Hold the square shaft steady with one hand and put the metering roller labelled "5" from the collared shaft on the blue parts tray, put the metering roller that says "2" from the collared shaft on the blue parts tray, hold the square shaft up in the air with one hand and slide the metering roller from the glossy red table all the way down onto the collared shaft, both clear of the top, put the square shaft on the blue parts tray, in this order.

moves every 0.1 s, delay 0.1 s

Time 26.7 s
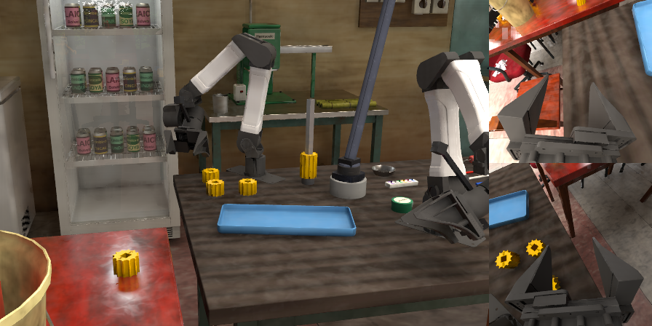C517 R454607621486552416401495514075 L581607498415545473500551586075

hold
R499498496499498500500 L498499500499502499500
R498496491498496501500 L496498501498504497500
R498493482497492501500 L492497503496508495500
R500490473495487501500 L487495505493511494500
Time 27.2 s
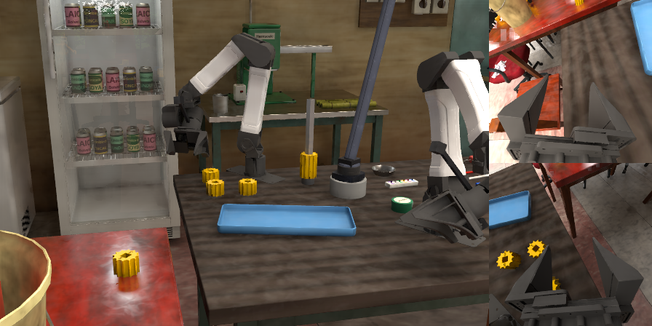C517 R454606619489552415401496511075 L580607499415546475503552586075

R504489465494484501500 L484494507491514493500
R508489460494482500500 L482493509490517492500
R510489460494482499500 L482492511489518492500
R510490464494484499500 L481492512489518493500
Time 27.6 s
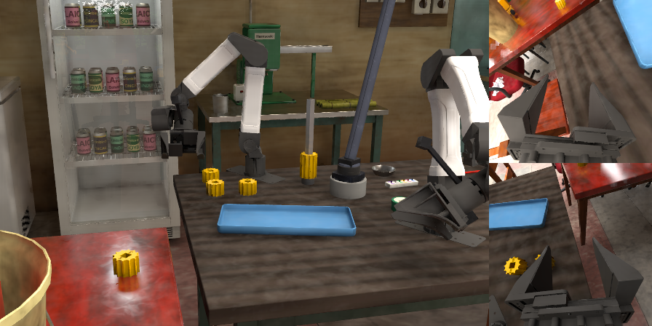C517 R458603605509546412401496488075 L573605502415551487524559577075

R508493472495488500500 L481493514489518493500
R504496482497492500500 L482492515489518494500
R500497489 L483491515488519494500
L483491516488519495500
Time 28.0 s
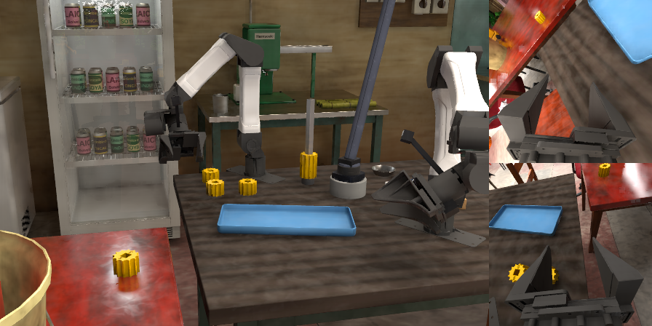C517 R461602596522542412404497474075 L566603508418557500545566561075

L484491517488518495500
L484491518488518496500
L485490518487518496500
L486489519487519497500
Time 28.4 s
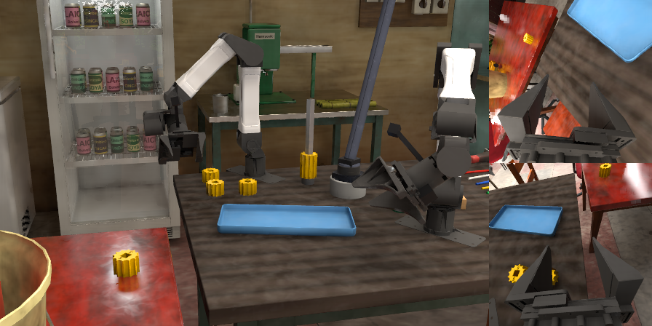C517 R461602596523542412404497474075 L559600515423562512562570535075

L488489520487519497500
L489489521487518498500
L489490521488518498500
L490489521488518499500
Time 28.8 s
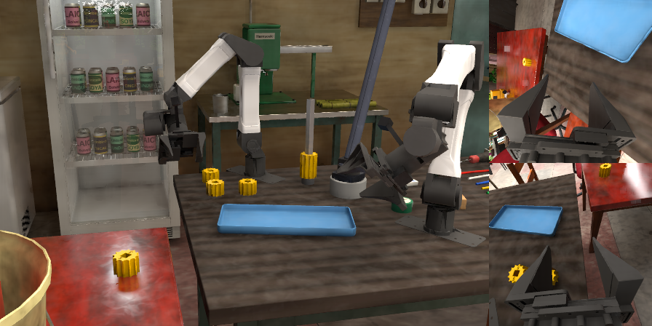C517 R461602596523542412404497474075 L555597522428566519569572511075

L491488521487518500500
L492489522487518500500
L493488523487519500500
L494487523488519501500
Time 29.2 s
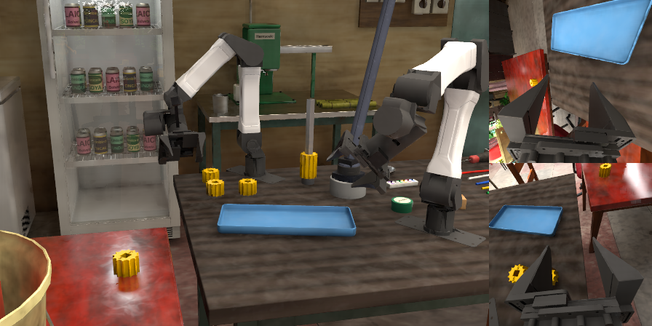C517 R461602596523542412404497474075 L550593532434571527568571480075

L495487523488518502500
L496488524488518502500
L498487525487518502500
L499485525487518503500
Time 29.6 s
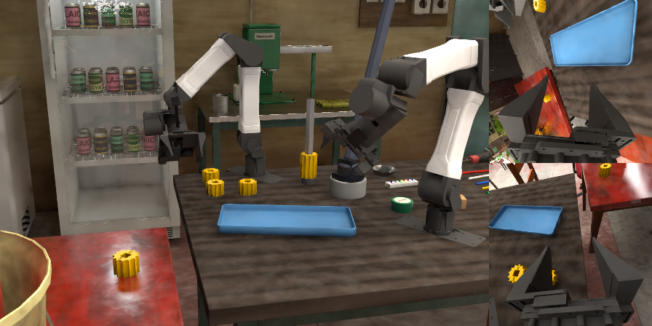C517 R461602596523542412404497474075 L548590542440574532558567454075

L500485525488518504500
L501485524488519504500
L503485524488519504500
L504484524488519505500
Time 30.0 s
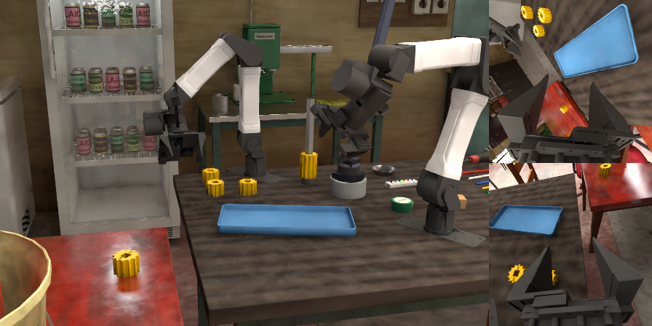C517 R461602596523542412404497474075 L548586550444576535544562435075

L505484524489518505500
L506484523489518505500
L507484523489518506500
L508483523490518507500
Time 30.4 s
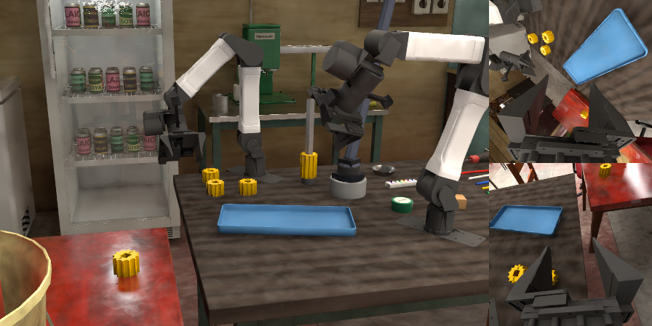C517 R461602596523542412404497474075 L550581560449577538522554419075

L509483523490518507500
L510483522490518507500
L512483522490519508500
L512483520491518508500
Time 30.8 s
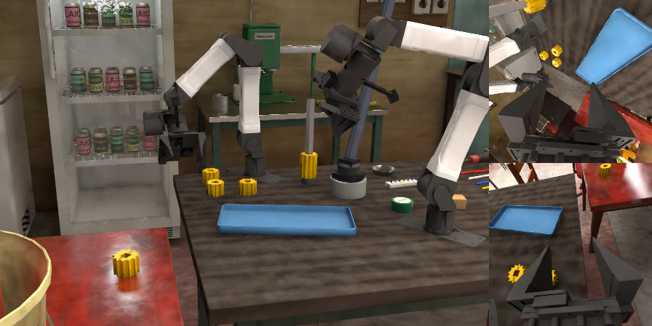C517 R461602596523542412404497474075 L553575570453578541494543410075

L511484520491518508500
L509486521491519508500
L503489525491519508500
L495491529492518509500
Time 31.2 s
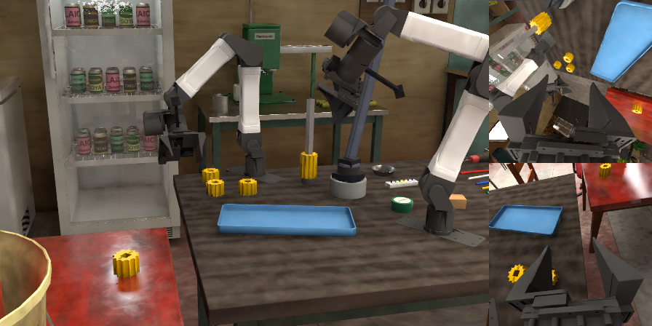C517 R461602596523542412404497474075 L556570579455578544467532411075

L489495535493518509500
L485497540493518510500
L485498545494518511500
L487499550494519511500
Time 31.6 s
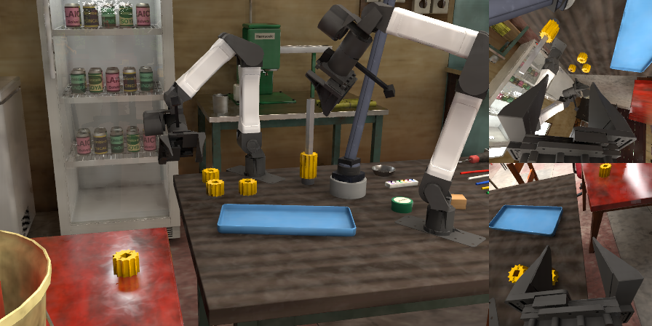C517 R461602596523542412404497474075 L552569594458577548444519419075

L491500554495519511500
L494500556496518511500
L499500555497517511500
L502500551497515510500
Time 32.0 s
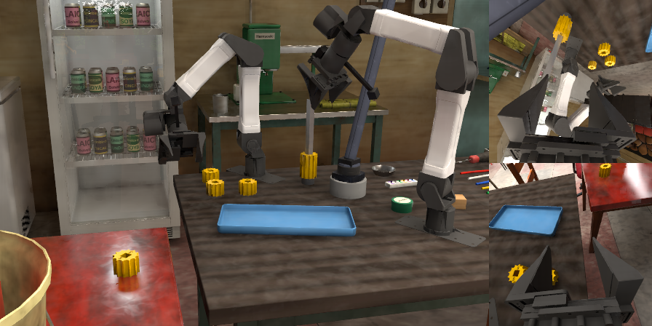C517 R461602596523542412404497474075 L551570612460575552426508433075

L503500540498512508500
L501499527499508506500
L499498515
hold
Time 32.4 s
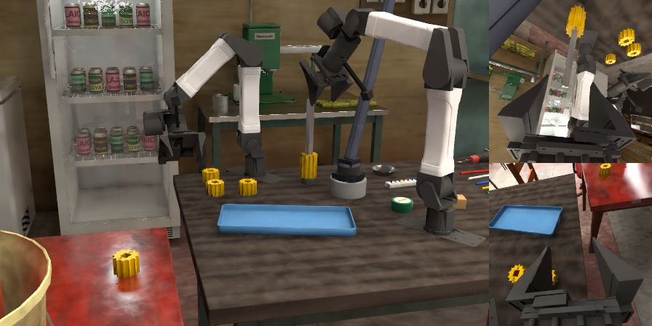C517 R461602596523542412404497474075 L553571624462574556417500444075

L497498506
L497498505
hold
hold
L495504506
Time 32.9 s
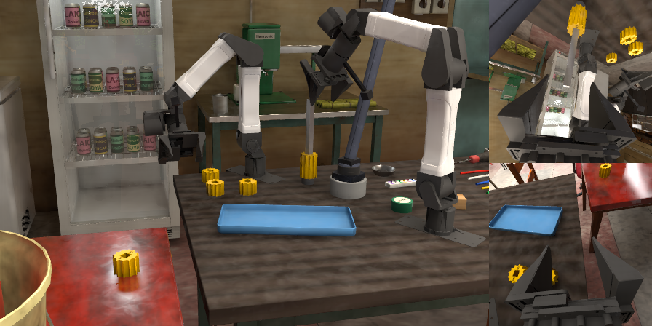C517 R461602596523542412404497474075 L553571625462574556417500444075

L493509509
L491516515501500502500
L489521519502500502500
L487524521502500503500
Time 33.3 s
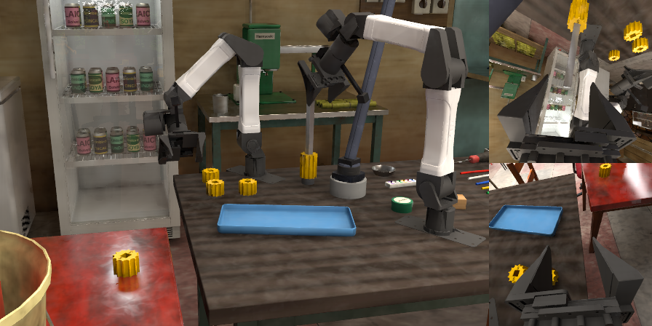C517 R461601596523542412404497474075 L551573629460571558417499444075

L487522520502500503500
L490518517502500502500
L493514513502500501500
hold
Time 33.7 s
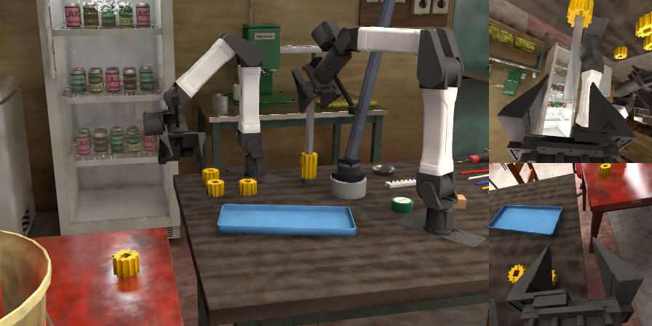C517 R461601596523542412404497474075 L547579635458567561417498445075

hold
L500508503
L500508503499500499460
L500507503499500499460
L500507502499500499460
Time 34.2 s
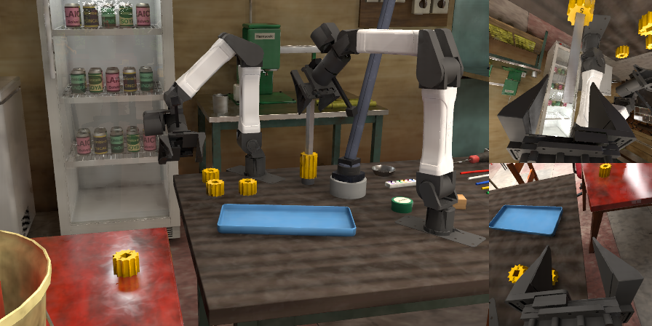C517 R461601596523542412404497474075 L546579636458566562417498445066

L500506502499500500460
L500506503499500500474
hold
hold
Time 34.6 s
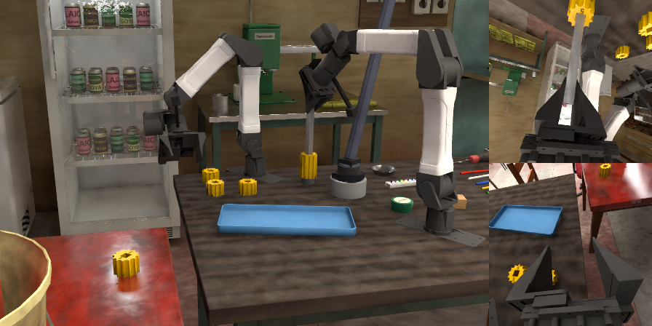C517 R461601596523542412404497474075 L546580636457566562417498445016

hold
L496487505503500502500
L492467509507500505500
L488446511511500509500
L482427511515501513500
L476419505517500514500
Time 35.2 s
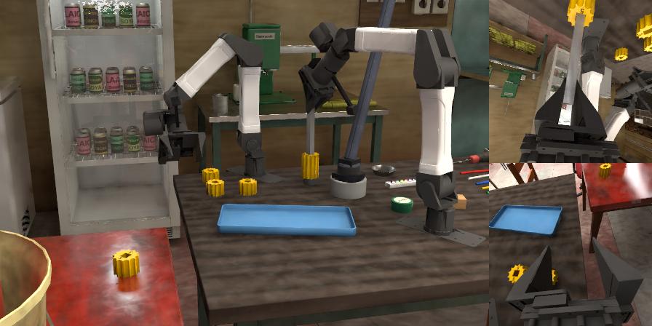C517 R461601596523542412404497474075 L546578636459569560417498444016

L469420497517498515500
L466426483516496516500
L464432473515496517500
L465436467514496517500
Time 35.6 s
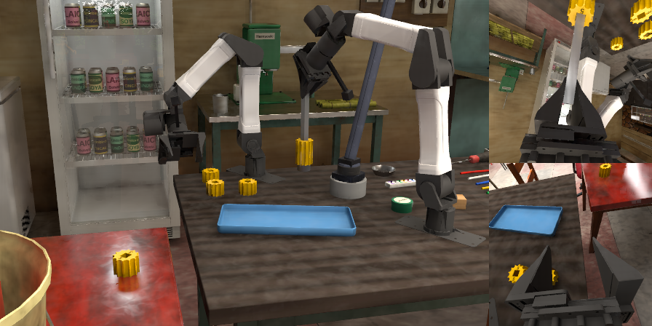C517 R461601596523542412404497474075 L540567631456566561419499442016

L468433463514496518500
L472429462514496519500
L474428462514496520500
L476428461513497521500
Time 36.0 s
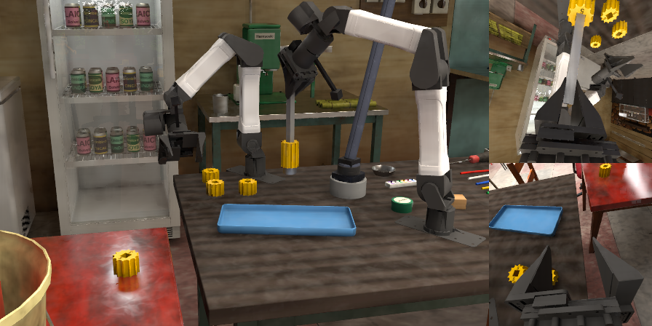C517 R461601596523542412404497474075 L528565614451566557424499435016

L477430460512497522500
R499497497498499501500 L480433460510497522500
R501497494498497501500 L482435459509497522500
R505496487497494500500 L485435458509497522500
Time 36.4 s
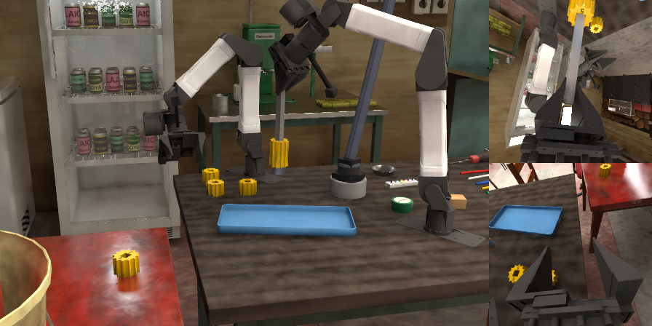C517 R462601596523542412404497473075 L521560597445564554429498430016

R511495478496490499500 L487435457508497523500
R519494470495486498500 L490435458506497524500
R525493464495483498500 L493434459505497524500
R531493461494481497500 L495434460505498524500
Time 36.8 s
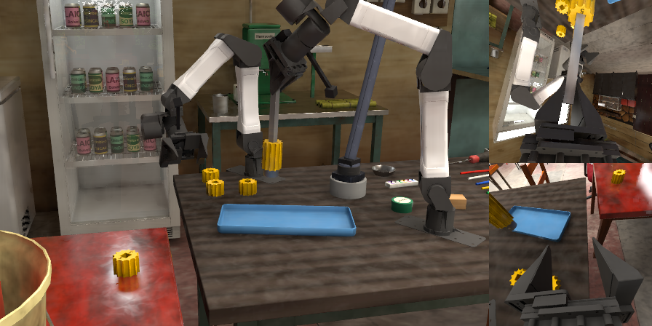C517 R467600589535539415408498462075 L517556578439562550436498424016

R535493461494480497500 L498435463504498525500
R539494463495480496500 L499439471503499525500
R542494465495480496500 L499442481
R545497467496480496500 L499445492501503522500
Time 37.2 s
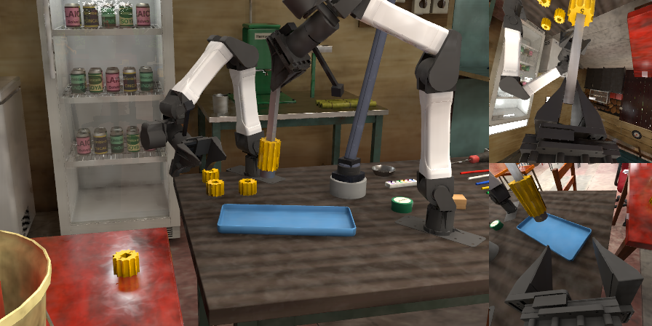C517 R481598575558532425421499439075 L516552561433559545443497418016

R545500470497481496500 L498447501
R540503476497484497500
R532504482498487498500
R521503487498492499500
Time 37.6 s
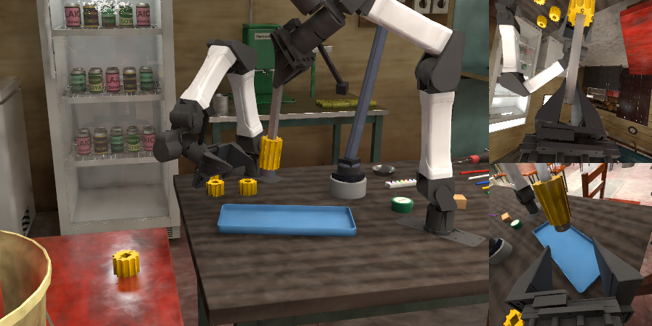C517 R500599564578526443441500419075 L517550557431558544444496417016

R510502491499496499500
R504501495
hold
hold
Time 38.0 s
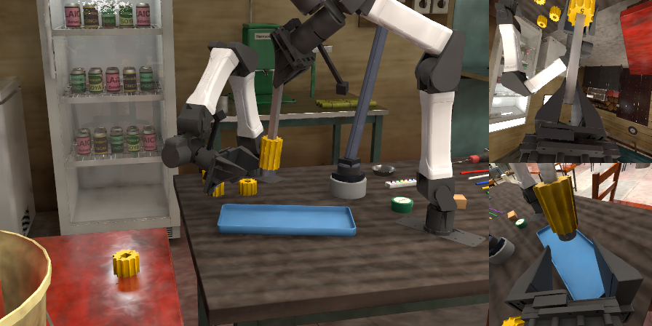C517 R504599562581526447445500416075 L517550557431558544444496417016

hold
hold
R502500496499499499500
R505500495498497498500
R510499493498496496500
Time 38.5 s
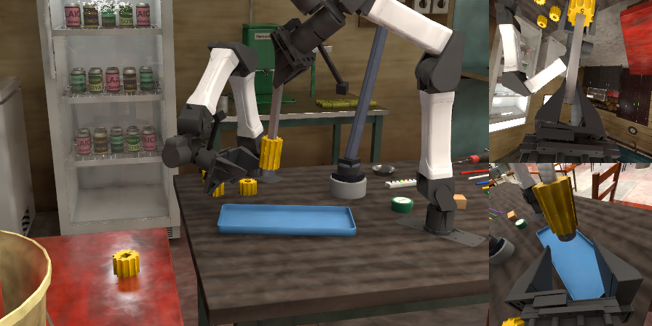C517 R505599561581525448446500416075 L517550557431558544444496417016

R514498491497495495500
R517498490497494495500
R517499490497493494500
R515499491497494495500
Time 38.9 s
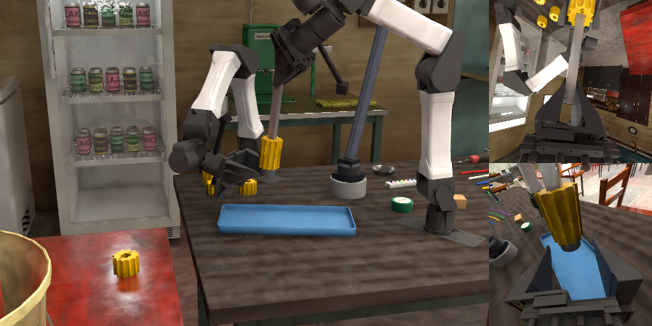C517 R511599559586519453452500412075 L517550557431558544444496417016

R512499492497496496500
R508499494498497497500
R504501496
R502502497500499498500
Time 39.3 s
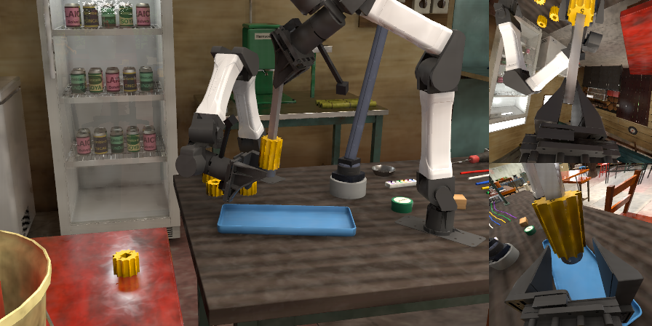C517 R515599557589515457457500410075 L517550557431558544444496417016

hold
hold
R500500498499500499460
R501500498499500499460
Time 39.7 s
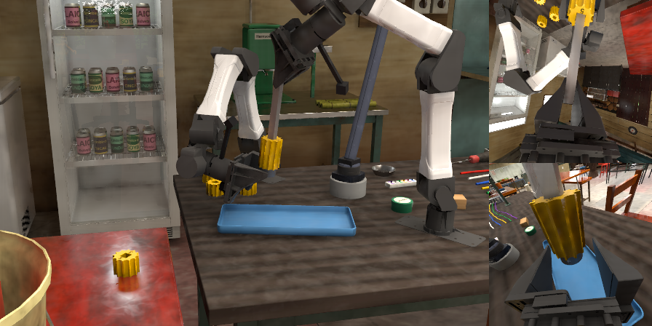C517 R515599557589514458457500410075 L517550557431558544444496417016

R501501499499499499460
R501501500500500499460
R501500500500500499490
R500500500500500499490
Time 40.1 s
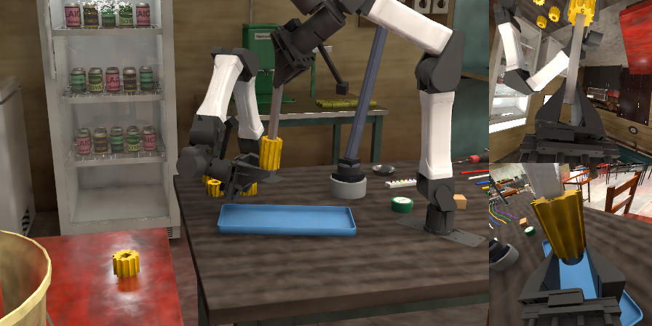C517 R515599556589514457457499410048 L517550556431558543444495417016

R500500501500500499490
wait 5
R501500501500500499510
hold
hold
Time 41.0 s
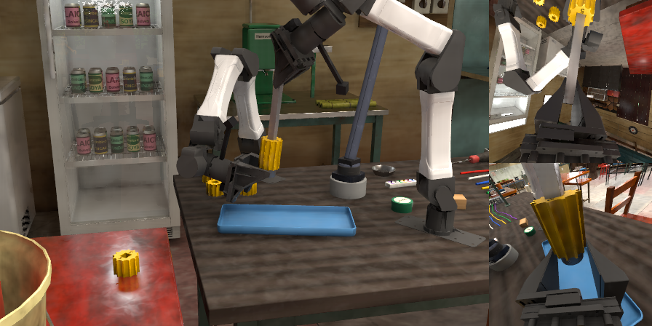C517 R515599556589514457457500410058 L517550556431558543444495417016

hold
R500501502
R500502504501500499500
R500503505502500499500
R499502504501501500500
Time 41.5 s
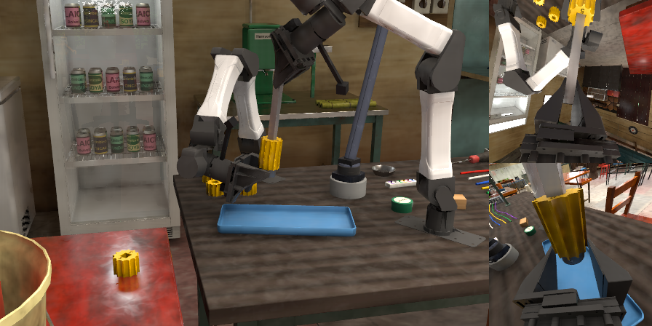C517 R515599557589514457457500410058 L517550556431558543444495417016

R497501502501502501500
hold
R498498502499501501500
hold
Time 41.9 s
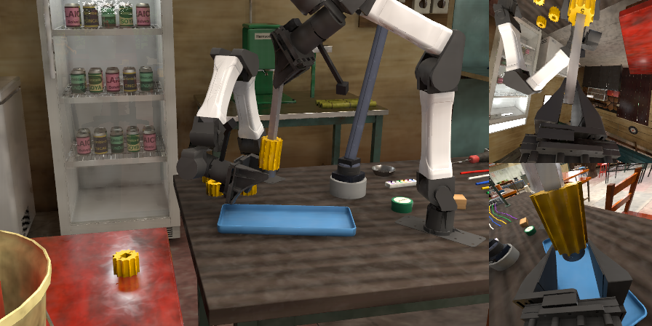C517 R514600557589514456456501410058 L517550556431558543444495417016

R500497502498501501460
R500497502499501501460
R499497501499500501460
R499497501499500501490
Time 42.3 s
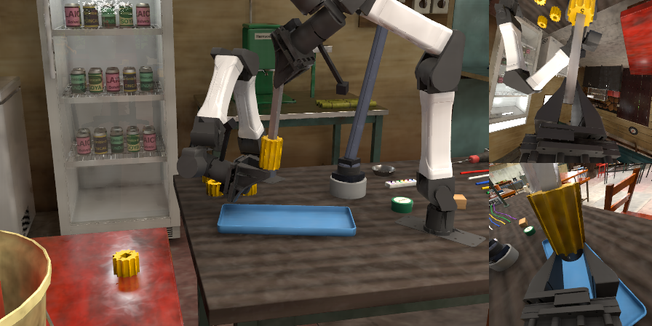C517 R514600557589514456455501411037 L517550557431558544444496417016

R499497500498500501490
R499497499498500501490
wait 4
R499489500496500498500 L494466504500503516500
R499481500493499495500 L495479503500502511500
R498475501491499493500 L497489501500501506500
R497470501490499493500 L499497499500500502529
R496469501490500492500 L499499500500500501500
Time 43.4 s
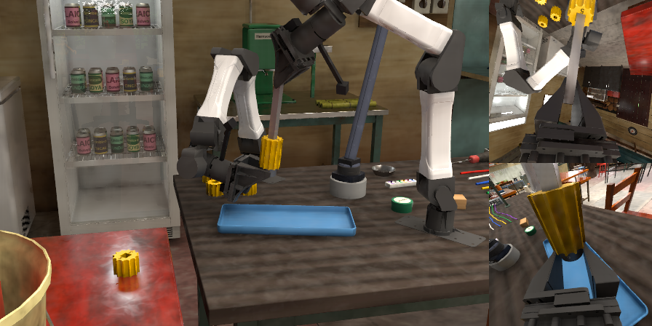C517 R515600558589514457456501410037 L518550557432558544444497417018

hold
R496469500 L499499499
L500499499500499501530
L501499499501499502500
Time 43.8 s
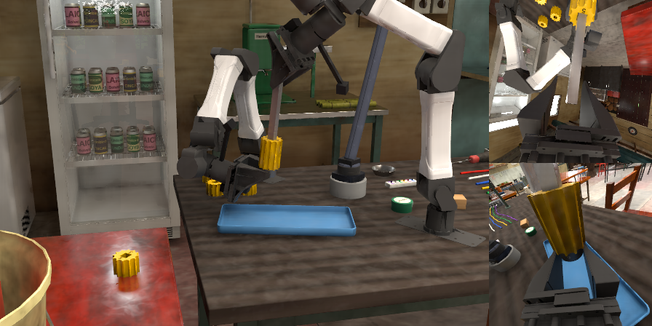C517 R515600558589514457456504410037 L518550557432558544444497417045

R496466501 L503500496502498504500
L508503494504497506500
L512508492505495507500
L512517492505493508500
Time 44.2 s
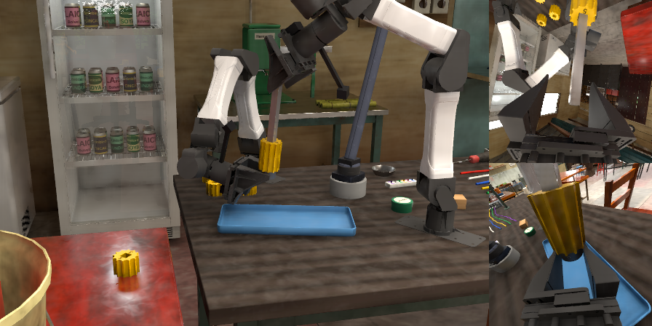C517 R515601558589514456455505411037 L518552556429556544446497416075

L511527494505492509500
L510538497506491508500
L508545499505490507500
L505547501505490506500
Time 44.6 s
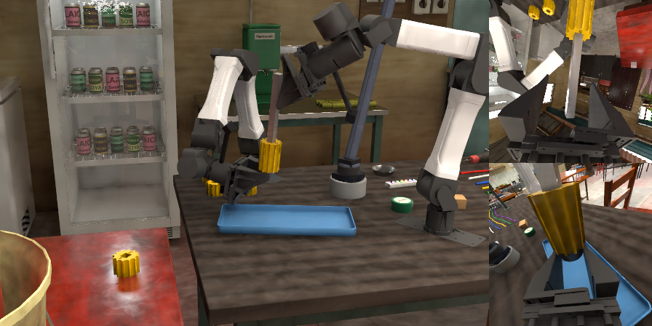C517 R515601558589514456455506411037 L522562554420545540454497411075

L502544502504491505500
L498535505503495504500
L494524505502497502500
L494514504
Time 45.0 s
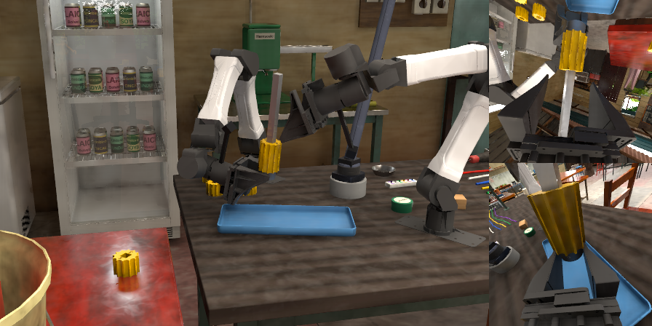C517 R515601557589514456455506411037 L523579554413538533464500407075

L496508503
hold
hold
hold
L495506501501499499500
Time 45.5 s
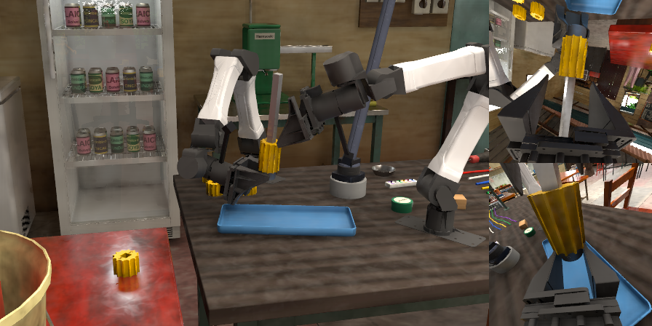C517 R515601557589514456455506411037 L521581555412536532465499406075

L491504502502499500500
L486503504503500500500
L483502505503500501500
L482501506503500501500
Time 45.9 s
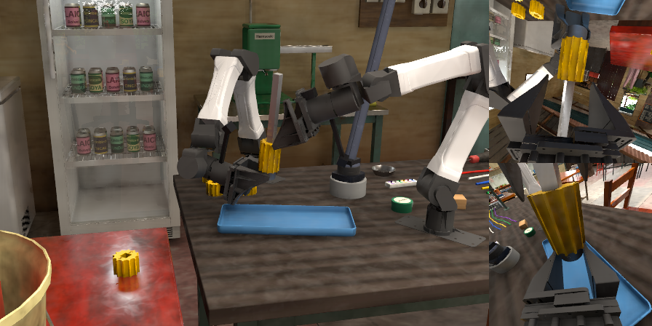C517 R515601557589514456455506411037 L518583556413535533465502406075

L484498506
L488496504502500502500
L491495502
hold
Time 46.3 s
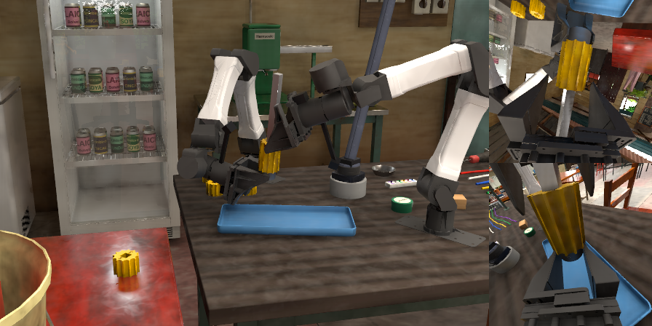C517 R515601557589514456455506411037 L514585558413535534465504406075

hold
hold
L496495501500500502470
hold
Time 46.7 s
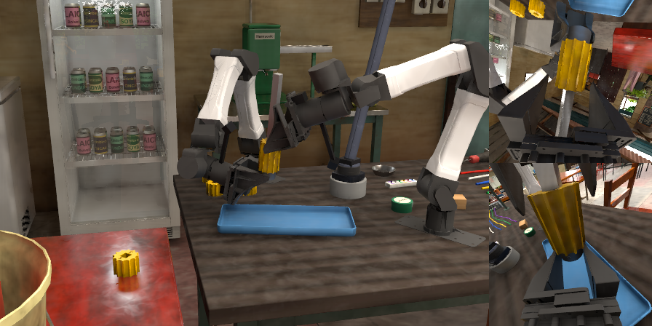C517 R515601557589514456455506411037 L514585558413535534465504406074

hold
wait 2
L496495501501499501496
hold
hold
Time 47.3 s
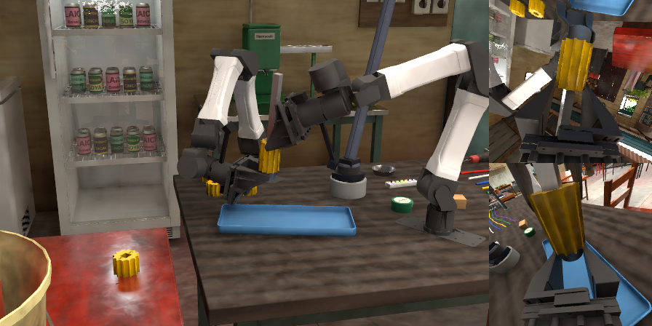C517 R515602557589514456455506411037 L514584558413534534465505406048

L499487500500501502500
L501477498500501503500
L503465497
L505455497499501504500
